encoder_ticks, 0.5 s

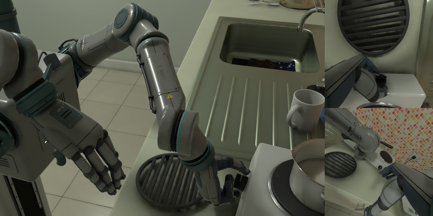R joints 158 77 75 130 61 123 -167, 368 -226 185, 0 0 -100, 100 -7 0, 93, tips 15 -10 122, 21 103 119, 4 105 123, -13 105 119, -28 101 98. L joints 129 -6 56 71 -48 -85 -49, 611 -45 45, 78 50 -37, 22 33 92, 20, tips 16 -19 121, 15 -76 123, 7 -33 77, -8 -29 71, -18 -31 62. Torso joints 626. Camera 616 -576 597, -26 78 -57, 95 32 0
3840,2921,2901,3523,2742,3444,151,93,15,-10,122,21,103,119,4,105,123,-13,105,119,-28,101,98,3511,1976,2686,2861,1499,1081,1493,20,16,-19,121,15,-76,123,7,-33,77,-8,-29,71,-18,-31,62,626

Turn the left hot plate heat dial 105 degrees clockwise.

3841,2922,2902,3524,2741,3444,151,93,15,-10,122,21,103,119,4,105,123,-13,105,119,-28,101,98,3597,2010,2702,2978,1537,1074,1544,36,15,-9,122,15,-86,123,7,-35,83,-8,-31,77,-18,-32,70,626
